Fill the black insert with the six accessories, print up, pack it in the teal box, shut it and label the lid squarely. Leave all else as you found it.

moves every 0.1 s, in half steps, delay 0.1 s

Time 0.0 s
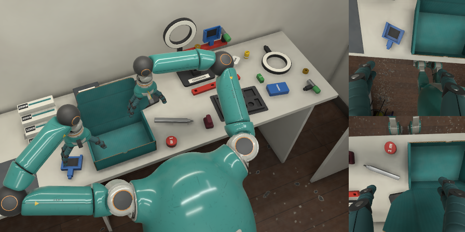C554 R474780469500600501409500459126t500425646i512574647m488574647e545736485 L419779412500600499591500541126t500575645i512426647m488426647e381744353

hold
R500496500e496504502 L500496500
R500484500e492510508 L500484500e500490502
R500468498e490506508 L500470500e500476502
R500456498502500500500e490494504 L500458498502500500500e500466500
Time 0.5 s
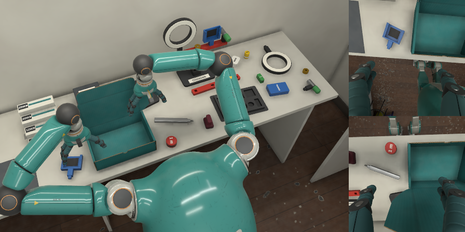C554 R474777469500600501409500459126t500425646i512574647m488574647e544737485 L419777412500600499591500541126t500575645i512426647m488426647e381743353

R500446498e490484500 L502448498e502458500
R500444500502500500500e492476496 L502446498e502456502
R500452500e496472494 L500450500e502456502
R502456500e498468494 L500454500500500502500e502456498
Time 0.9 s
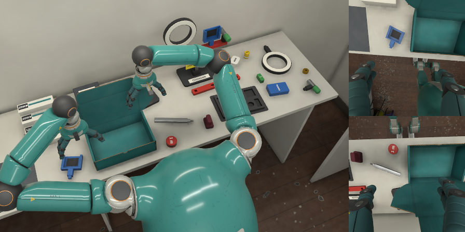C554 R474765468499600502409500460126t500425646i512574647m488574647e542733485 L419765412500600501591500541126t500575645i512426647m488426647e381734353

R500456498500500502500e500468492 L500456498e504456496
R500464498e500472492 L500464498e502462494
R500462500e500470490 L500464500e502462496
R500460500e500466486 L500462500502500500500e502460496
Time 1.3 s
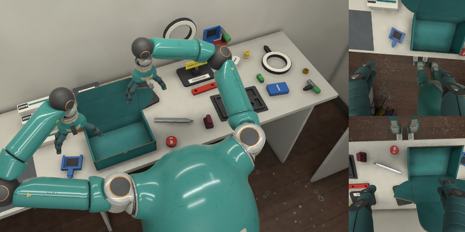C554 R474755468498600502409500460126t500425646i512574647m488574647e542725483 L419755412499600501591501541126t500575645i512426647m488426647e382723352

R500460498e500466484 L502460500e504458496
R500460500e500466482 L500460500e504458498
R500468502e500474480 L500466502498500500500e504464500
R498480504e502480478 L498478504e504470500
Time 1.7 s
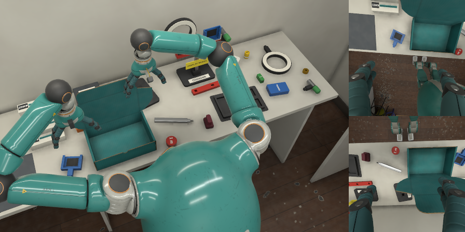C554 R474747468499600502409500460126t500425646i512574647m488574647e542719480 L419747412499600501591500541126t500575645i512426647m488426647e382716352

R496498504498500498500e498498484 L498494504498500498500e500490504
R498508504e496512496 L498504504498500498500e498506508
R500510502498500498500
L500496500
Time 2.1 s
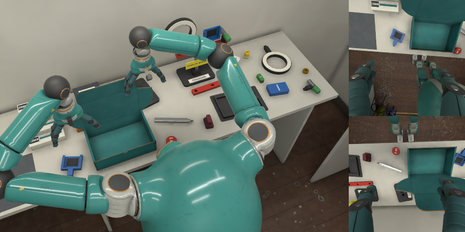C554 R474747469500600501408500460126t500425646i512574647m488574647e542718477 L419747412500600499591500541126t500575645i512426647m488426647e383713353

R500490498
L502498496500500500500
Rt500508500i500492500m500492500 L498496506498502500500t500492500i500509500m500509500
Rt500512500i500488500m500488500 L492494522494504498500t500488500i500512500m500512500
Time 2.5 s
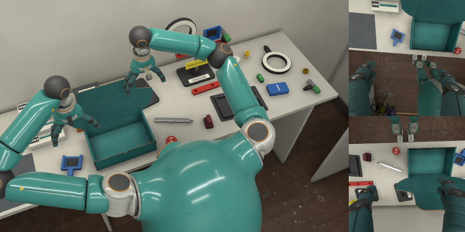C554 R474746469500600501409500460126t500427646i512572647m488572647e541718477 L418746413500600499591500540126t500574646i512428647m488428647e382714354

R504504500t500511500i500489500m500489500 L482490546488504494500t500489500i500511500m500511500e501504558
R508516496t500509499i500490499m500490499e518494504 L471488570482504490500t500491499i500511499m500511499e507496580
R518534490t500507500i500489500m500489500e532490508 L463484588480504488500t500493500i500511500m500511500e517482590
R528554482t500506500i500489500m500489500e546492512 L459484594478504486500t500494500i500511500m500511500e531460590
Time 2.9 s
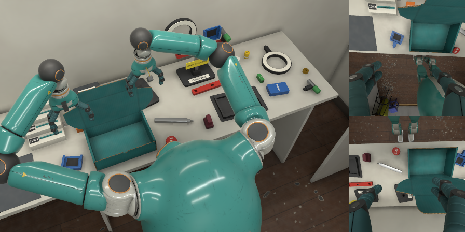C554 R475749468500600501409500460103t500439646i512559647m488559647e543718478 L414744424506599488593499538102t500561646i512442647m488442647e383714365

R536570478t500506500i500488500m500488500e550496512 L457482594482502486500t500494500i500512500m500512500e541446584
R538576476498500500500t500507500i500489500m500489500e546512514 L455482590488502486500t500493500i500512500m500512500e551444582
R538578476t500507500i500489500m500489500 L455486586492504488500t500493500i500512500m500512500e557454583
R536576478t500508500i500490500m500490500 L459496580498506490500t500492500i500511500m500511500e557470583
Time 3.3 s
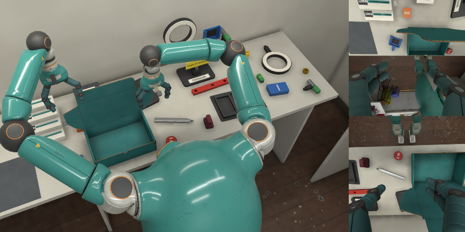C554 R483767463500600501409500459079t500448646i512544647m488544647e555720481 L403740446518595474593492536078t500553646i512457647m488457647e395702389

R534572480t500508500i500495500m500495500 L463508576502506492500t500491500i500505500m500505500e561482581
R534578478498500500500t500509500i500496500m500496500 L467534572504504498500t500491500i500505500m500505500e553508578
R536582478t500509500 L475556564506500504500t500491500
R536588478498500502500t500499500i500497500m500497500 L484584550508498508500t500491500
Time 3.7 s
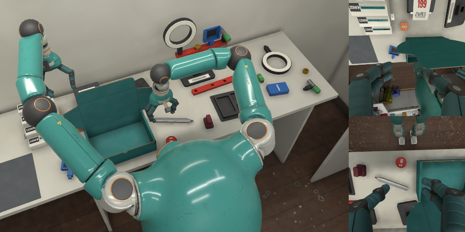C554 R491784458500600500409500459064t500457646i512538647m488538647e561730483 L397747461520595475593489534062t500542646i512464647m488464647e406704406

R534586478t500504499i500493499m500493499e530562504 L492596538510496510500t500498499i500505499m500505499
R530574480t500502500i500499500m500499500e522558502 L498600524510494512500t500498500i500501500m500501500
R524562484t500510499i500495499m500495499 L502604516510494512500t500496500i500503500m500503500
R514542490500500498500t500503500i500503500m500503500 L504604512512494512500t500497500i500498500m500498500
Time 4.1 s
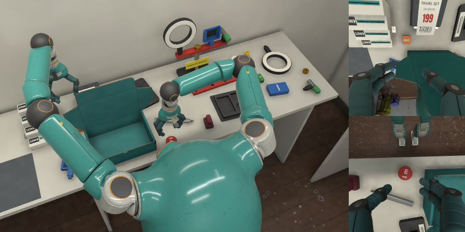C554 R497800454499600500409499459057t500460646i512534646m488534646e566739484 L396767467514597481593494536055t500539645i512466646m488466646e403710406

R506522494 L506602510512494514500i500499500m500499500
R502510496t500498500 L506604508514496512500e482522486
L506602508516498512500
L502586508516502510500
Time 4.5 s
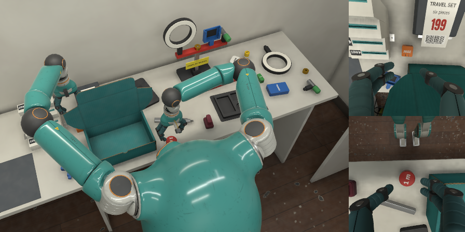C554 R498805453500600500409500459057t500463645i512536646m488536646e567743483 L397790470505599490592499539053t500536645i512466646m488466646e398716403

L502572508514504508500
L500546506510502506500
L500526504506502502500
L500510502
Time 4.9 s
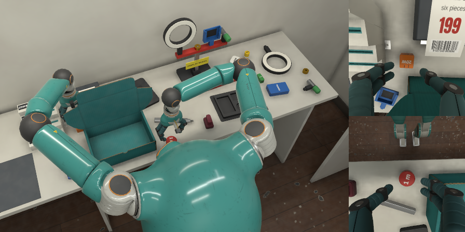C554 R498805453500600500409500459058t500462645i512537646m488537646e566743483 L397803471500600499593500537053t500536645i512466646m488466646e396720401

hold
hold
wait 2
R500510500 L500512500
R500522500 L500526498500500502500
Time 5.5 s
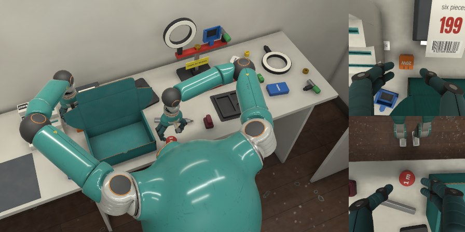C554 R498805453500600500409500459058t500462645i512537646m488537646e566743483 L397804471500600500593500537053t500536645i512466646m488466646e395721401

R500536500502500500500 L500540496
R500542500 L500546498
R498538500 L498544498
R498532500 L498536500
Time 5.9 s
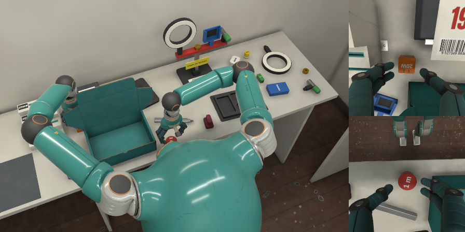C554 R498811453500600501409500459058t500462645i512537646m488537646e566747483 L397812471500600500593501537053t500536645i512466646m488466646e395725402

R500524500 L500528500
R500516500 L500520500
R500508500
R500504500 L500502500
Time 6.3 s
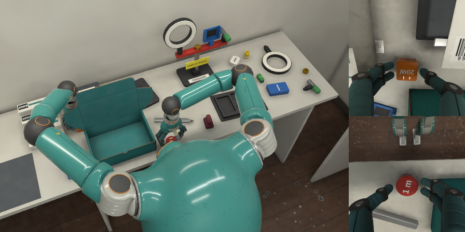C554 R498817453500600501409500459058t500462645i512537646m488537646e566751482 L397818471500600500593501537053t500536645i512466646m488466646e396729403

hold
Rt500508500i500492500m500492500 Lt500492500i500508500m500508500
Rt500512500i500488500m500488500 Lt500488500i500512500m500512500
Rt500512500i500488500m500488500 Lt500488500i500512500m500512500
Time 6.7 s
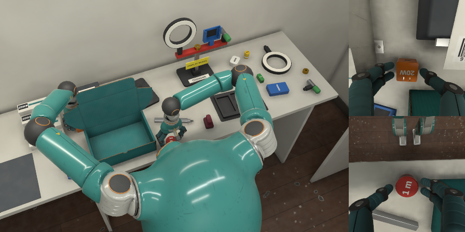C554 R498818453500600501409500459056t500463645i512536646m488536646e566751482 L397819471499600500593501537051t500535645i512466646m488466646e396729403

Rt500502500i500498500m500498500 Lt500498500i500501500m500501500
Rt500507498i500495499m500496499 Lt500492497i500504498m500504498
Rt500514495i500491497m500491497 Lt500486495i500509497m500509497
Rt500517495i500488497m500488497 Lt500484495i500512497m500512497
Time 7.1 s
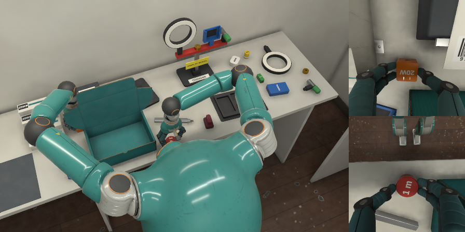C554 R498818453500600501409500459042t500470645i512529647m488529647e566751482 L397819471500600500593501537040t500529646i512472647m488472647e396729403

Rt500517495i500487497m500487497 Lt500484495i500514497m500514497
R502496500 L500496500
R502492502i500487497 L500490500
R502484506 L498480498
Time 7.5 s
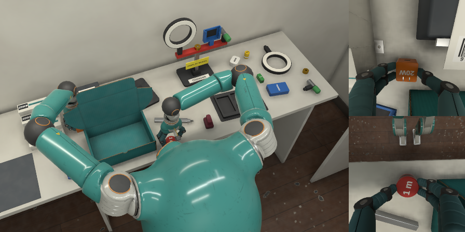C554 R498817453500600501409500459040t500472645i512528646m488528646e566750482 L397818471499600500593501537038t500528645i512472647m488472647e396728403

R506472510500502500500 L496468498502500498500
R510458518500504500500 L492454496e494470486
R514450530500504500500 L488438492e494462482
R518448540500506500500 L482422490502500500500e492456474
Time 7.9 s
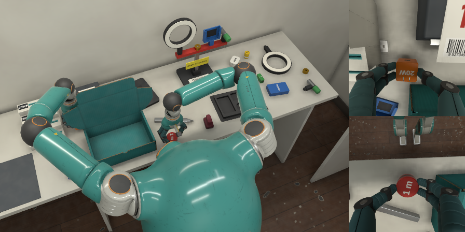C554 R499811455500600501408500461040t500472645i512528646m488528646e569747483 L396812470500600501593499537038t500528645i512472647m488472647e395724401

R522448550500508500500 L478408486504502498500
R524454550500508500500 L472402482
R522464542500506500500 L470400480504502498500
R518474530500506500500 L468400476506502500500
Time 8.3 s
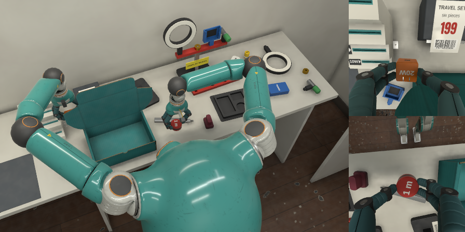C554 R504800465499600501406500465040t500472645i512528646m488528646e577739483 L391792467501600503593498536038t500528645i512472647m488472647e392715394

R512482518 L468402470506504502500
R506490508500502500500 L476406464504504502500
L492412458504504500500
L516426452504504500500
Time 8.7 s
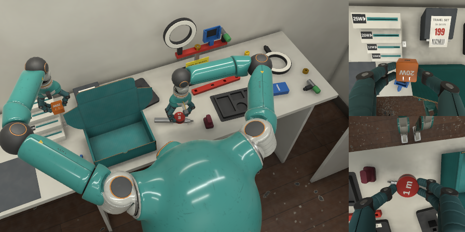C554 R507796470499600501405499468040t500472645i512528646m488528646e581737483 L385769460501600508594497533038t500528645i512472647m488472647e389706380

L544444448e495468442
L570466449498500500500
R500500500 L588488455496500500500
L594504463494500500500
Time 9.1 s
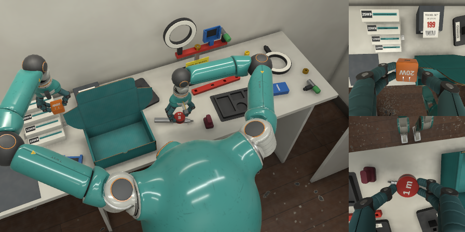C554 R507796470499600501405500468040t500472645i512528646m488528646e581737483 L393758450500600509595497532038t500528645i512472647m488472647e389701371

L598514467494498498500
L600522473494496498500
L598528477494494500500e512486522
L598534481494494500500e514484530
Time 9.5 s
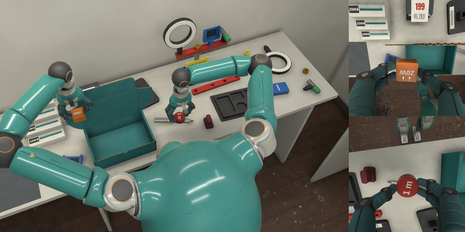C554 R507796470499600500405500468040t500472645i512528646m488528646e581737483 L415761443500600505594498533038t500528645i512472647m488472647e389699370

L600538483496496500500e516488540
L598542485496498500500e520490552
L596542489496500500500e527490560
L588540491496502500500
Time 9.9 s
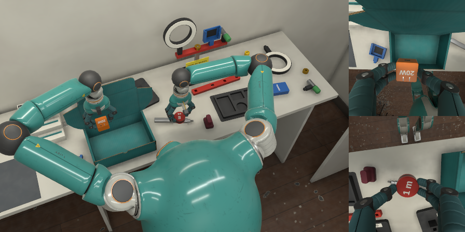C554 R507796470499600501405500468040t500472645i512528646m488528646e581737483 L436769439499600502593500536038t500528645i512472647m488472647e393696378

L576534493498506498500
L556522495500506498500
L534514496500504498500
L516506498
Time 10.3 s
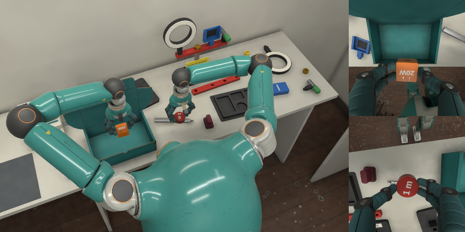C554 R507796470499600501405500468040t500472645i512528646m488528646e581737483 L452776437499600500594501533038t500528645i512472647m488472647e399695390

L506502500500502498500
hold
hold
hold
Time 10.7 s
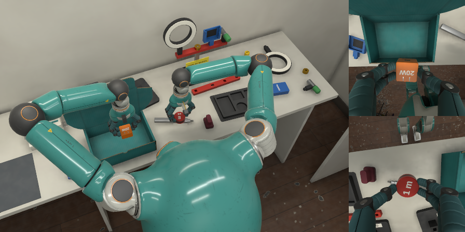C554 R507796470499600501405500468040t500472645i512528646m488528646e581737483 L455777437500600500595500532038t500528645i512472647m488472647e400696392

hold
B501497500
B501493500
B502490500
B502487499
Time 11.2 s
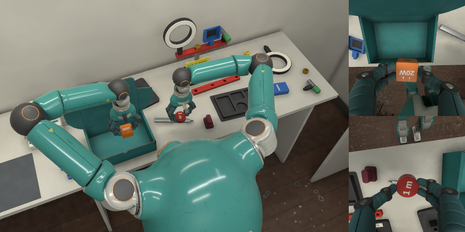C554 R509796471500600501405500468040t500472645i512528646m488528646e582737483 L456777438500600500595500532038t500528645i512472647m488472647e401696392

B503484499
B504481499
B504478500
B505476500
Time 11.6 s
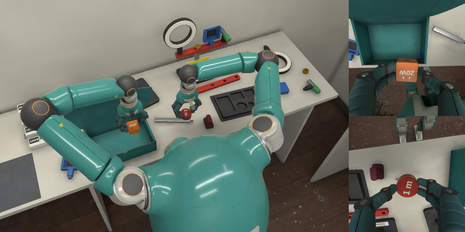C554 R515796475499600501405500469040t500472645i512528646m488528646e588737487 L462777442500600500595500532038t500528645i512472647m488472647e406696396

B505473499
B506471499
B506469499
B506467499
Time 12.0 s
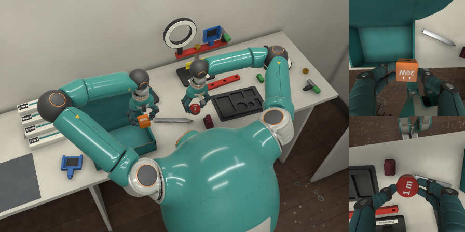C554 R525796482499600501405500469040t500472645i512528646m488528646e598737494 L473777449500600500595500531038t500528645i512472647m488472647e416696403

B506465499
B507463499
B507462499
L500500502 B507462498
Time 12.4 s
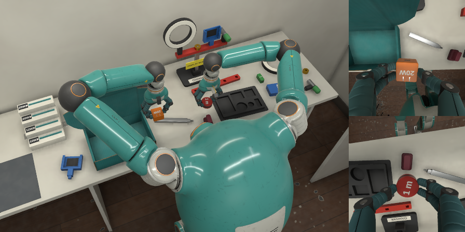C554 R539796491499600501405500469040t500472645i512528646m488528646e611737502 L486777458500600500595500531038t500528645i512472647m488472647e429696413

B508462498
B508462499
B507461499
B507461499
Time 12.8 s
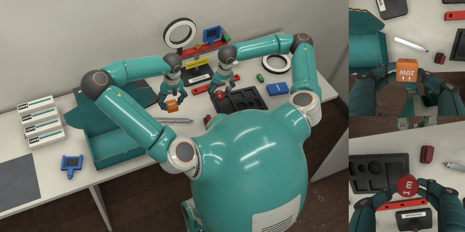C554 R555796502499600501405500470040t500472645i512528646m488528646e630737514 L502777470500600500595500531038t500528645i512472647m488472647e447696425

B507462499
B507463499
B507465499
B507466499
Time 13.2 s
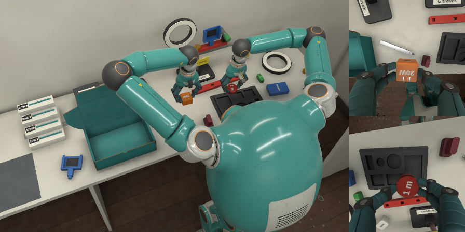C554 R568796510499600501405500470040t500472645i512528646m488528646e640737521 L515777478500600500595500530038t500528645i512472647m488472647e458696433

B506467499
B506470499
B506472499
B505474499
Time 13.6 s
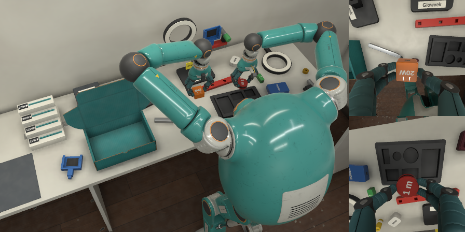C554 R580796519499600501405499470040t500472645i512528646m488528646e653737529 L527777487500600500595500530038t500528645i512472647m488472647e470696441

B504476499
B504479499
B503482499
R498500500 B503485500
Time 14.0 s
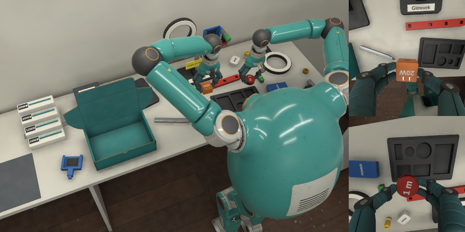C554 R589796524499600501404499470040t500472645i512528646m488528646e662737535 L536777492500600500595500530038t500528645i512472647m488472647e479696448

B502488500
Rt500515496i500486496m500487497 B502492500
B501495500
hold
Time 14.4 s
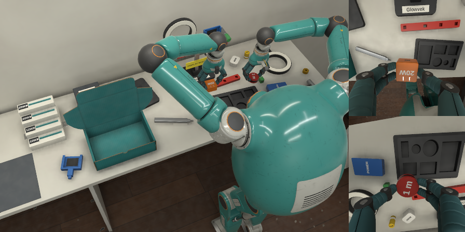C554 R593796527499600500404499470040t500471645i512528646m488528646e667737538 L540777495500600500595500530038t500528645i512472647m488472647e484696451

hold
hold
R494504488
R488508472
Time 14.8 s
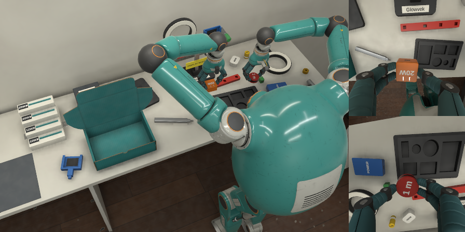C554 R593796527499600501404500471040t500471645i512528646m488528646e667737538 L540777495500600500595500530038t500528645i512472647m488472647e484696451

R480516450
R471522434500502500500
R465528424
R465532426
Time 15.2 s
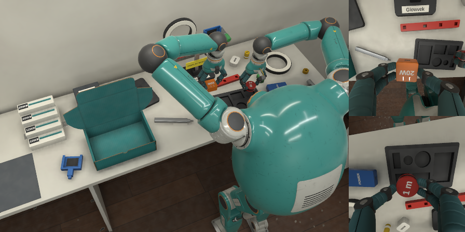C554 R588800515499600501404500471040t500471645i512528646m488528646e660740539 L540777495500600500595500530038t500528645i512472647m488472647e484696451

R471536438
R476542450
R484534470
R492522486
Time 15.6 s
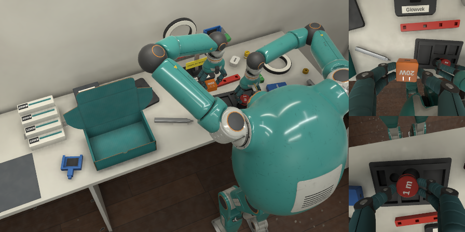C554 R581809502499600501404500471040t500471645i512528646m488528646e647747539 L540777495500600500595500530038t500528645i512472647m488472647e484696451

R498510496
hold
hold
hold
R498502500
